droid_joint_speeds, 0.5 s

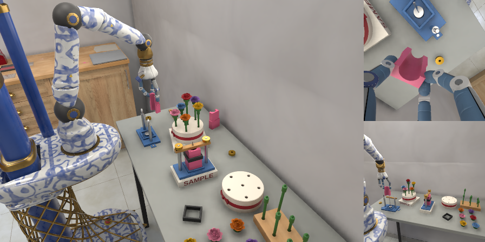R joints -9 8 6 115 -1 56 -88, 424 95 176, 1 0 -100, -24 97 0, 29, tips 0 -55 153, 7 2 145, -5 3 144. Torso joints 536. Base. Camera 77 -1016 735, 35 77 -53, 90 -44 -5

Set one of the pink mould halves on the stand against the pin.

[-0.03, -0.25, -0.07, 0.01, 0.03, 0.24, 1.27, 0.90, 0.000, 0.000, 0.000, 0.000, 0.000, 0.000, 0.000, 0.000, 0.000, 0.000, 0.000, 0.000, 0.000]
